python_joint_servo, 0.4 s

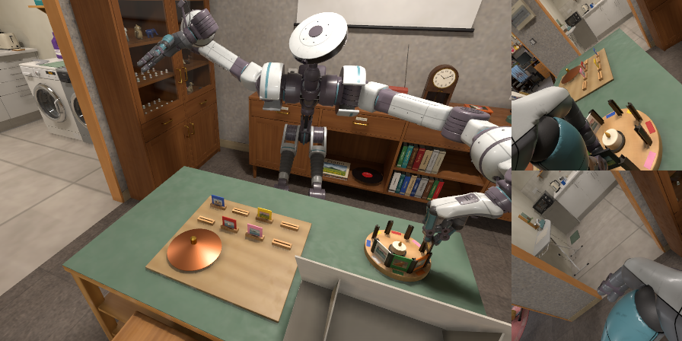R joints 79 119 -10 132 -108 99 0, 489 -608 462, 86 -35 -37, -49 -78 -40, 119, tips 21 -14 152, 30 130 154, 6 130 155. L joints 125 50 -82 62 128 -83 -80, 862 364 102, 6 -11 -99, 1 99 -11, 0, tips 21 -47 153, 25 -65 155, 9 -56 79. Torso joints 273. Base. Camera 1464 -15 648, -83 -16 -53, -19 98 0
right.servo_j([1.382, 2.083, -0.176, 2.300, -1.888, 1.720, 0.003])
right.gripper.move(0.119)
right.move_thumb(0.021, -0.014, 0.152)
right.move_index(0.030, 0.130, 0.154)
right.move_middle(0.006, 0.130, 0.155)
left.servo_j([2.173, 0.877, -1.429, 1.085, 2.230, -1.457, -1.399])
left.gripper.move(0.000)
left.move_thumb(0.021, -0.047, 0.153)
left.move_index(0.025, -0.065, 0.155)
left.move_middle(0.009, -0.056, 0.079)
torso.move(0.273)
base.move(0.000, 0.000, 0.000)

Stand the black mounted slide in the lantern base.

right.servo_j([1.381, 2.081, -0.182, 2.302, -1.892, 1.718, 0.005])
left.servo_j([2.146, 0.839, -1.458, 1.025, 2.231, -1.471, -1.414])
left.move_thumb(0.022, -0.055, 0.150)
left.move_index(0.027, -0.055, 0.152)
torso.move(0.275)
